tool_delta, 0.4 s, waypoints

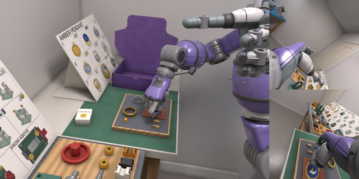R 101 497 729, -2 100 -3, -56 -3 -83, 9, tips 17 29 106, 18 64 108, 6 43 69, -10 41 61. L 107 82 309, -94 2 -35, -34 3 94, 96, tips 15 12 123, 21 -106 124, 4 -106 125, -13 -107 122. Base. Camera 540, 2 48 88, 100 -5 0

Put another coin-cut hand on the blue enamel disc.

R489483499499504410497t500502499i500498499m500500500r500500500 L500500500 B500500500
